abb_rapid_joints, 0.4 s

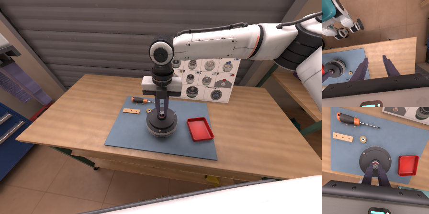R joints 103 22 -100 98 101 -83 86, 436 -57 140, 0 0 -100, -20 -98 0, 18. L joints 112 60 -84 101 106 -112 -151, 420 320 291, 0 0 -100, 27 96 0, 56. Torso joints 383. Base. Head -8 49. Camera 147 -11 509, 65 -9 -75, -14 -99 0
T_ROB_R: MoveAbsJ [103.1,21.9,-100.4,98.4,101.3,-83.2,86.4], vmax, fine, tool0;
T_ROB_R: g_MoveTo 18.0;
T_ROB_L: MoveAbsJ [112.0,60.1,-84.5,101.0,106.1,-111.6,-151.2], vmax, fine, tool0;
T_ROB_L: g_MoveTo 55.5;
Set_torso [383.5];
Set_base [0.0,0.0,0.0];
Set_head [-8.2,49.0];

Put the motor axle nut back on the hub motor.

T_ROB_R: MoveAbsJ [106.3,21.3,-104.3,98.1,104.1,-80.0,139.0], vmax, fine, tool0;
T_ROB_R: g_MoveTo 0.0;
T_ROB_L: MoveAbsJ [112.0,60.0,-84.5,100.8,106.1,-111.7,-151.2], vmax, fine, tool0;
Set_torso [382.5];
